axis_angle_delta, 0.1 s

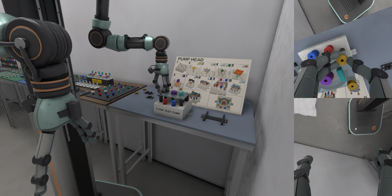R 182 -290 137, 0 0 -100, 0 100 0, 126, tips 0 -75 146, 12 74 147, -12 74 147. L 299 258 121, 0 0 -100, -77 63 0, 13, tips 0 16 143, 12 -14 145, -12 -14 145. Base. Camera 412 -512 374, -22 91 -35, 97 23 -2

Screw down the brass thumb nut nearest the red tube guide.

right position: 0.0 0.0 0.0
left position: 0.1 0.1 0.0; rotation: 0.00 0.00 -1.00 27.8; gripper: 0.0; thumb: 0.0 -1.9 -1.0; index: 0.0 1.5 -0.6; middle: 0.0 1.6 -0.7
